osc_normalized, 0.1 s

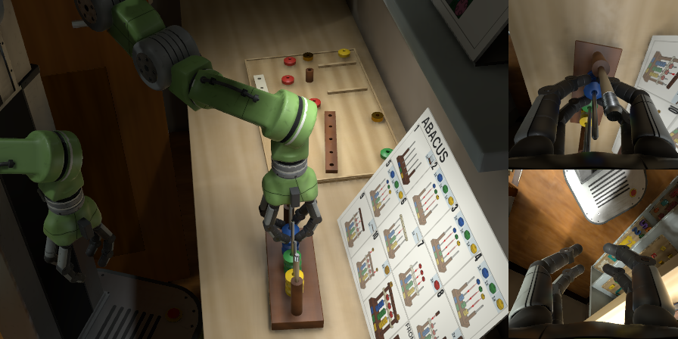R 168 -186 64, 0 0 -100, 46 89 0, 30, tips 18 -23 146, 18 23 147, -18 23 147, -18 -23 147. L 508 -34 87, 0 0 -100, 89 45 0, 7, tips 20 12 145, 18 -11 145, -18 -10 145, -18 12 145. Base. Camera 721 -854 982, -24 71 -66, 96 29 -4

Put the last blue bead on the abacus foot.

[0.000, 0.000, 0.000, 0.000, 0.000, 0.000, 0.52, 0.000, 0.000, 0.000, 0.000, 0.000, 0.000, 0.000, 0.000, 0.000, 0.000, 0.000, 0.000, -0.002, -0.002, 0.084, 0.000, 0.000, 0.000, 0.43, -0.001, 0.012, 0.001, 0.000, -0.014, 0.001, 0.000, -0.012, 0.000, 0.000, 0.011, 0.005, 0.000, 0.000, 0.000]
